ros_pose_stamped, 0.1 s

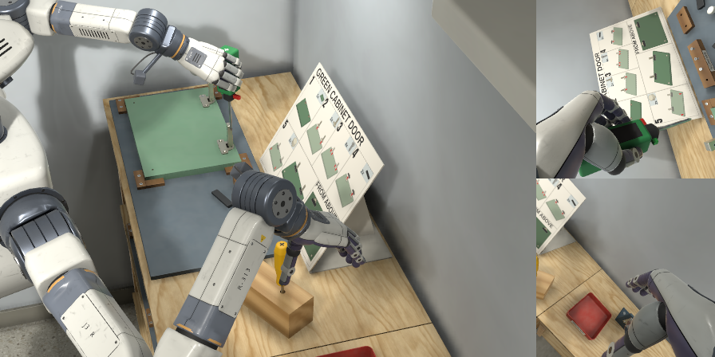R 435 -448 346, 0 0 -100, 100 0 0, 96, tips 15 -12 123, 21 106 124, 4 106 125, -13 107 122, -28 104 102. L 640 238 267, 69 24 -68, -29 96 5, 36, tips 18 -20 124, 19 -71 125, 4 -70 125, -12 -68 122, -28 -66 109. Base. Camera -156 -1297 1328, 40 68 -61, 86 -51 0
right_pose: {position: {x: 0.4354, y: -0.4482, z: 0.3457}, orientation: {x: 0.707, y: 0.707, z: -0.001, w: 0.000}}
right_gripper: {position: 0.0960}
right_thumb: {thumb_x: 0.0149, thumb_y: -0.0120, thumb_z: 0.1231}
right_index: {index_x: 0.0211, index_y: 0.1056, index_z: 0.1242}
right_middle: {middle_x: 0.0039, middle_y: 0.1063, middle_z: 0.1253}
right_ring: {ring_x: -0.0125, ring_y: 0.1067, ring_z: 0.1216}
right_little: {little_x: -0.0282, little_y: 0.1044, little_z: 0.1022}
left_pose: {position: {x: 0.6404, y: 0.2379, z: 0.2669}, orientation: {x: -0.123, y: 0.909, z: 0.082, w: 0.390}}
left_gripper: {position: 0.0357}
left_thumb: {thumb_x: 0.0178, thumb_y: -0.0199, thumb_z: 0.1241}
left_index: {index_x: 0.0192, index_y: -0.0714, index_z: 0.1255}
left_middle: {middle_x: 0.0040, middle_y: -0.0699, middle_z: 0.1255}
left_ring: {ring_x: -0.0122, ring_y: -0.0681, ring_z: 0.1220}
left_little: {little_x: -0.0279, little_y: -0.0663, little_z: 0.1087}
base: {forward: 0.0000, left: 0.0000, turn_left: 0.000}

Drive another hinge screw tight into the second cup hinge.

right_pose: {position: {x: 0.4349, y: -0.4484, z: 0.3456}, orientation: {x: 0.707, y: 0.707, z: 0.000, w: 0.000}}
left_pose: {position: {x: 0.6256, y: 0.1785, z: 0.2530}, orientation: {x: -0.128, y: 0.907, z: 0.081, w: 0.392}}
left_gripper: {position: 0.0208}
left_thumb: {thumb_x: 0.0177, thumb_y: -0.0547, thumb_z: 0.1122}
left_index: {index_x: 0.0192, index_y: -0.0523, index_z: 0.1205}
left_middle: {middle_x: 0.0041, middle_y: -0.0615, middle_z: 0.1233}
left_ring: {ring_x: -0.0113, ring_y: -0.0642, ring_z: 0.1210}
left_little: {little_x: -0.0281, little_y: -0.0652, little_z: 0.1092}
base: {forward: 0.0000, left: -0.0001, turn_left: 0.000}
